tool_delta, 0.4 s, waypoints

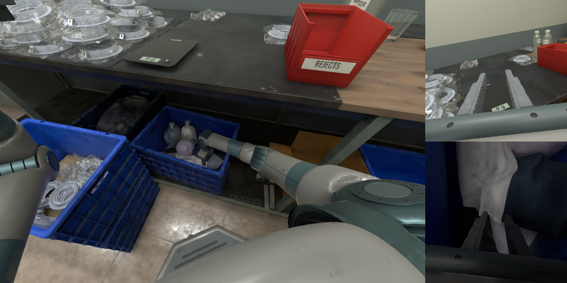R -47 874 553, -6 100 4, 44 -1 90, 35. L -232 24 396, 60 9 79, 79 0 -61, 40. Camera 1106, 0 77 64, 100 0 0

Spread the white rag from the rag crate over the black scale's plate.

R499492504500500500500 L500500500
